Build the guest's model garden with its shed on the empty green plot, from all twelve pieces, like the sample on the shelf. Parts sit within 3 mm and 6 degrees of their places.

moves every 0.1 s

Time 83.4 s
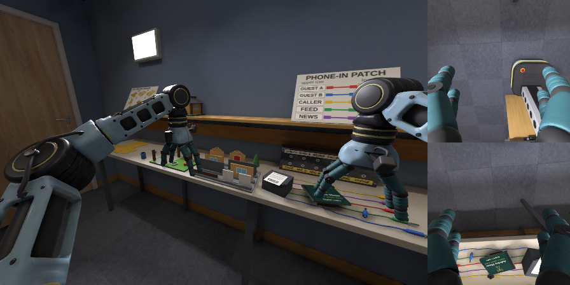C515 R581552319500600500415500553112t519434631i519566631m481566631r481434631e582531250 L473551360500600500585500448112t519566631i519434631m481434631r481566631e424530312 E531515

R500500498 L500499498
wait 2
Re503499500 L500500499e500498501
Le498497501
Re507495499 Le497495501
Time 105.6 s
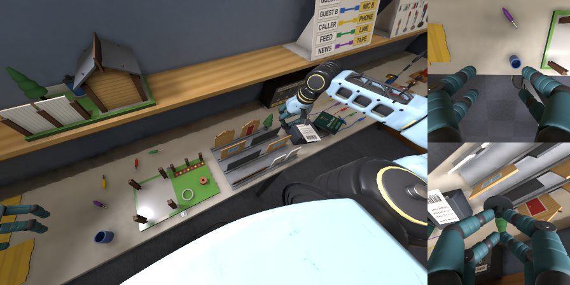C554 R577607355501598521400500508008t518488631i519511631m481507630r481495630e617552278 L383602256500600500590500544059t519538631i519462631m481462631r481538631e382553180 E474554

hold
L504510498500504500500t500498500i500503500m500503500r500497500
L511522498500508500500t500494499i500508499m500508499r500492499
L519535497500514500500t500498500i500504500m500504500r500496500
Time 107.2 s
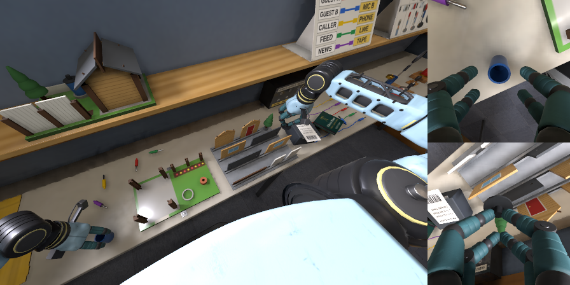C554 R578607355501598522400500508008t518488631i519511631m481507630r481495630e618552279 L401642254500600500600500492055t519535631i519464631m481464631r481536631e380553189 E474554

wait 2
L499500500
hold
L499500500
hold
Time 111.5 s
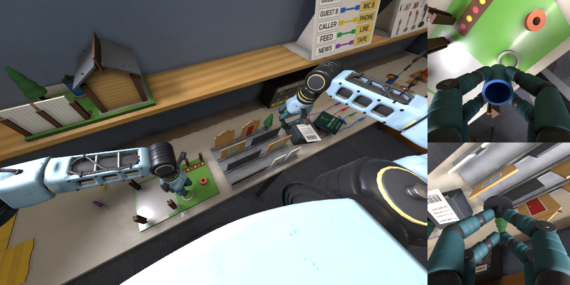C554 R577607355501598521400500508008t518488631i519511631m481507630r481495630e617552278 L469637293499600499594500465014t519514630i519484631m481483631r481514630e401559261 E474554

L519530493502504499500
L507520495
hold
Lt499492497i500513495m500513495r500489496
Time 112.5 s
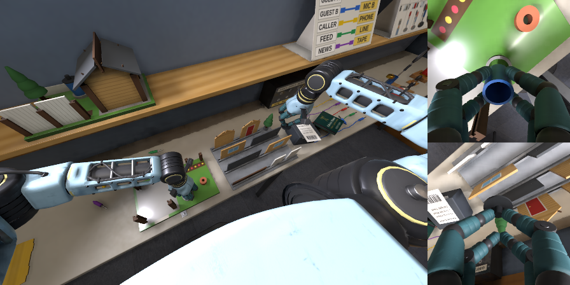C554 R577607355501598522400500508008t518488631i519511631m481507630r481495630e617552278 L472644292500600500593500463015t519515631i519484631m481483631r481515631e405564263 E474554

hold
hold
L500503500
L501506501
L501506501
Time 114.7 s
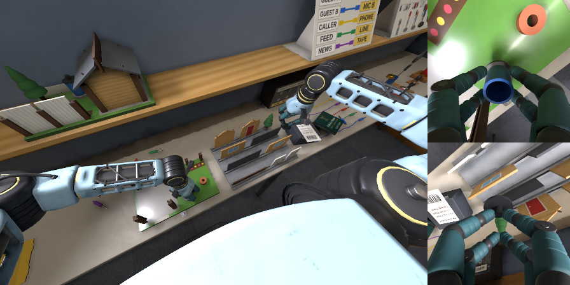C554 R577607355501598522400500508008t518488631i519512631m481507630r481495630e617552278 L472649293501600501593499463034t519525631i519475631m481475631r481524631e406567263 E474554

Lt500507500i500494500m500495500r500507500
Lt500501500i500499500
R498500498 L500497498t500504500i500496500m500496500r500505500
R489502495 L500489498r500505500
R478506491501501500500 L499478498t500504500i500496500m500496500e498487502
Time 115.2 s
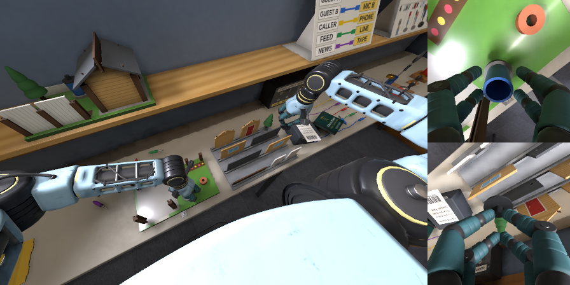C554 R576607355501598521400500508008t518488631i519512631m481507630r481495630e617552278 L472648292501600501593499463046t518531631i519469631m481469631r481531631e406566263 E474554

R462510486502502500500 L498470498500503500500
R451513482502503499500 L495467497501507499500
R443515479502504499500 L490469495501513498500
R440515477502504500500t500506498i499491497m500492497r500508497 L485472492502518497500
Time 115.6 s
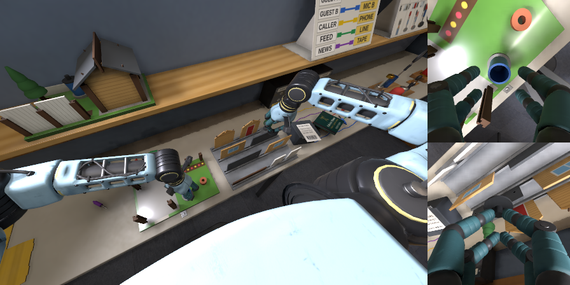C554 R561612350504597524401501511008t518488631i519512631m481507630r481495630e615551285 L471637292502600502590499456049t518533631i519467631m481468631r481533631e402560261 E474554

R440515476503504500500t500507497i499489496m500490496r500509496 L480475490502521496500
R440514475503504500500t500508497i499488495m500489495r500511495 L477478489503522496500
R441514474503504500500t500509496i499486494m500487494r500512494 L475481488503523496500
R441514473503504500500t500510496i499485493m500486493r500514493e462501550 L474483488504523497500
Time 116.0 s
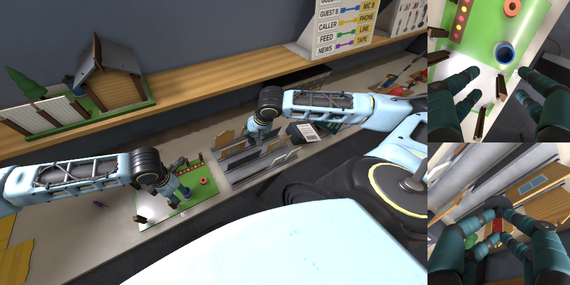C554 R540617342506596527401501516007t518488631i519511631m481507630r481496631e607551300 L464629288508600504575497434050t519533631i519467631m481467631r481533631e393555253 E474554

R442514471503504500500i499484492r500514492 L473485488504522497500
R443513469503504500500i499484492m500486493 L472486488504522497500
R445513466502504500500i499484493 L471487488504522497500e478489463
R446512464502504500500i499484493 L470487488505522497500e481489461
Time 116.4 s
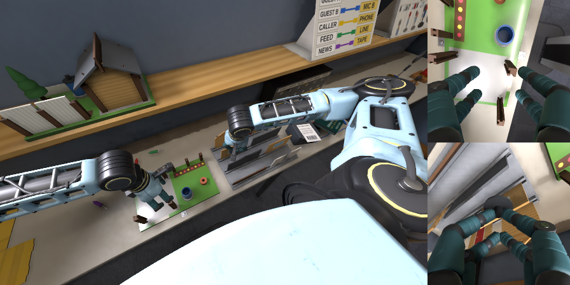C554 R521622332508595530402502521006t518489631i519511631m481507630r481496630e590553317 L454624285513599507554499416050t519533631i519467631m481467631r481533631e385551241 E474554

R448512461503505500500 L470488488505522498500
R449511459503505500500 L469489488505522498500
R450510458503505500500e426517518 L469490487505522498500
R450510457503505500500e425517511 L469490487506522498500
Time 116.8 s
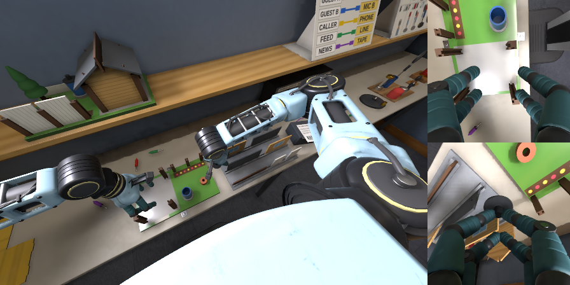C554 R502627318511594533404502528006t518489631i519511631m481507630r481496630e566558327 L444620281519598509530503405050t519533631i519467631m481467631r481533631e379549225 E474554

R451510457503505500500e424518502 L469490487507522498500
R451509457503504500500e426519494 L469490487507522498500
R451510458503504500500e430520487 L469490487507522498500
R453511461503504501500e433512482 L469490487507522499500
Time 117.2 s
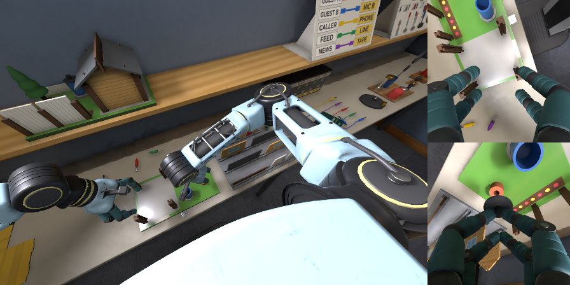C554 R485630304514592536406502533006t518489631i519511631m481507630r481496630e539565326 L433617277524596512504511401050t519533631i519467631m481467631r481533631e377549208 E474554

R463513469503504501500e445504482 L469490487507521499500
R474513479502503501500e462502485 L469490486508521499500
R487510489501502501500e480502491 L471490486508521499500
L472490486509521499500
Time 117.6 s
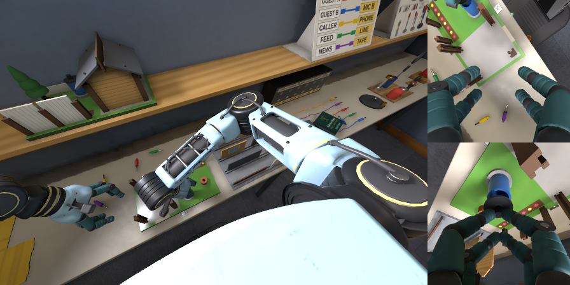C554 R474635296516591538407501538006t518489631i519511631m481507630r481496630e524567321 L422613272530594515479521405050t518533631i519467631m481467631r481533631e379550194 E474554

Rt500508497i499486494m500488494r500512494 L472490486509521500500
Rt500505499i499491497m500493497r500507497 L472490486509521500500
Rt500504498i499493497m500494497r500505497 L472490486509521500500
Rt500504498i499493497 L472490486509521500500
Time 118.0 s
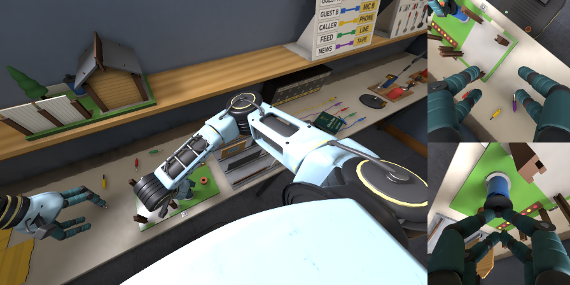C554 R474635296515591538407500538007t518488631i519511631m481507631r481495631e523566321 L411610268534592517456532416050t519533631i519467631m481467631r481533631e382551183 E474554

Ri499493497r500506497 L473490486510521500500
Ri499493497 L473490486510521500500
L472490486510521500500
L472489486511520500500
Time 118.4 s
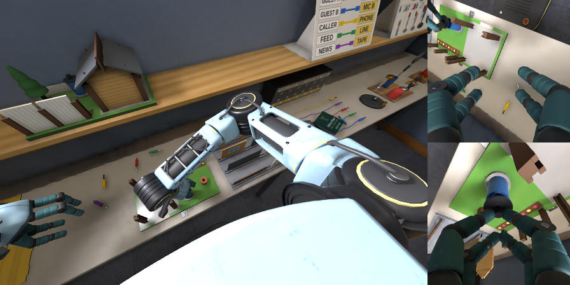C554 R474635296515591538407500538008t518488631i519512631m481507630r481495630e524567321 L401606263540590519437542434050t519533631i519467631m481467631r481533631e385552176 E474554

L470489486511520501500
L470489486511519501500
L472490487509516501500
L478492489507512501500
